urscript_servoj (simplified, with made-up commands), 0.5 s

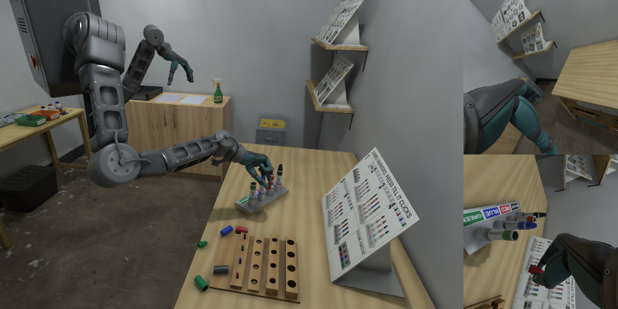R joints -21 32 3 109 -20 -52 4, 436 -515 166, 8 -74 -66, 99 11 0, 4, tips 16 32 124, 16 58 126, 7 45 65, -10 43 57. L joints 20 -7 -27 128 -16 -115 18, 454 70 420, 0 0 -100, -100 0 0, 96, tips 15 12 123, 21 -106 124, 4 -106 125, -13 -107 122. Torso joints 568. Camera -189 -1026 669, 59 67 -44, 76 -65 2
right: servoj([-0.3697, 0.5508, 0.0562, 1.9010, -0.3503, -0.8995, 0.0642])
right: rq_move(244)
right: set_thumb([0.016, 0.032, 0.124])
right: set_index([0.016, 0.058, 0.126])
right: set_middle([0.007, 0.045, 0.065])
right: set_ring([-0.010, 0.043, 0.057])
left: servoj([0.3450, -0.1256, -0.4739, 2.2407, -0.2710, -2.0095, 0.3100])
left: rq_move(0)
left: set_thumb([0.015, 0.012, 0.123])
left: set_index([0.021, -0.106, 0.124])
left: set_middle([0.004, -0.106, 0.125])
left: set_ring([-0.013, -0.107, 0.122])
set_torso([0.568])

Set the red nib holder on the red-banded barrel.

right: servoj([-0.0302, 0.3609, -0.2324, 1.6214, -0.9367, -0.9796, 0.0976])
right: rq_move(255)
right: set_thumb([0.017, 0.040, 0.122])
right: set_index([0.017, 0.051, 0.124])
right: set_middle([0.007, 0.045, 0.064])
right: set_ring([-0.010, 0.043, 0.058])
left: servoj([0.3443, -0.1259, -0.4730, 2.2414, -0.2700, -2.0095, 0.3100])
